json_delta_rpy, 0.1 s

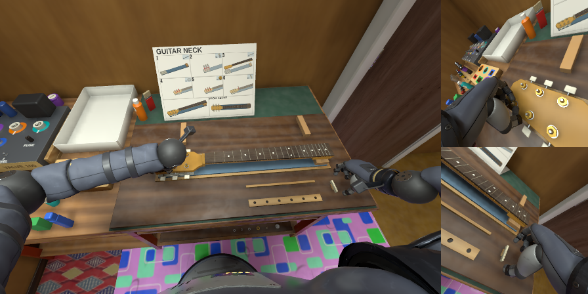R 333 -457 906, 0 0 -100, 100 -9 0, 36, tips 15 11 125, 15 82 126, 6 43 74, -10 40 66, -22 39 60. L 480 139 904, 0 0 -100, -62 -79 0, 3, tips 18 -33 107, 18 -59 108, 7 -43 74, -10 -40 66, -21 -39 60. Base. Head -9 54. Camera 122 -12 1491, 58 -9 -81, -16 -99 0

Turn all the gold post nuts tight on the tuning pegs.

{"left": {"index": {"index_x": -0.2, "index_y": -0.9, "index_z": 0.3}}}
